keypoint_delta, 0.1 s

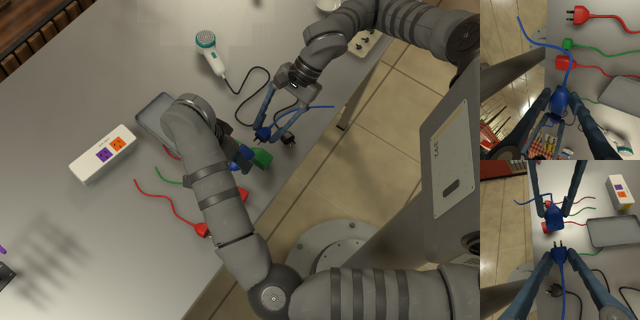R 109 991 542, -42 80 -43, -77 -7 63, 32. L 36 976 454, 38 92 12, -78 24 58, 40. Camera 1112, 4 90 42, 100 -5 0

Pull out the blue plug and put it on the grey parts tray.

R497500501475497520525502479 L497500496531490477470509522
